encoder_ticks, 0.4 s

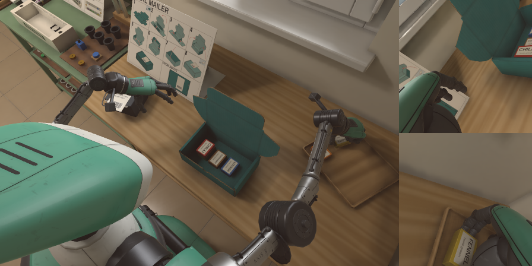R joints 76 15 -53 37 18 -64 54, 753 -269 22, 2 -9 -100, 85 -53 6, 51, tips 15 11 124, 24 78 125, 6 78 125, -10 40 60, -21 40 54. L joints -5 45 25 135 70 -75 -13, 420 275 127, 15 -10 -98, -81 56 -18, 96, tips 16 3 124, 21 -98 126, 0 -119 121, -12 -99 122, -28 -98 106. Torso joints 204. Base. Camera 142 -258 870, 33 39 -86, 65 -75 -9
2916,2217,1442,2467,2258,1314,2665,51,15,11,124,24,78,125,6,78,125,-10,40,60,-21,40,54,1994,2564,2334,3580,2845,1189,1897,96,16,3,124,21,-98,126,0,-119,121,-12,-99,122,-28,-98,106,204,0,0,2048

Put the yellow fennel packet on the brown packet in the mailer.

2924,2242,1440,2525,2270,1270,2663,37,16,25,123,24,72,125,6,72,124,-10,41,57,-21,41,52,1992,2563,2335,3581,2845,1190,1896,96,16,3,124,21,-97,127,1,-118,121,-12,-99,122,-28,-99,105,205,0,0,2048
